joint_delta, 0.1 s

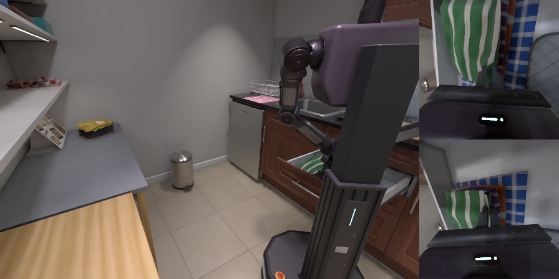R joints -6 37 -37 81 -11 -26 115, 402 -229 692, 44 16 -88, -73 -51 -46, 5. L joints 26 -3 -109 58 11 -64 40, 318 -101 692, 53 2 -85, -72 -51 -46, 11. Torso joints 848. Base. Camera -819 448 1356, 91 13 -39, 13 -99 -2

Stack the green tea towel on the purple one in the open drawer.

R495499498492512516494502 L495490493481505505503496 B500500500
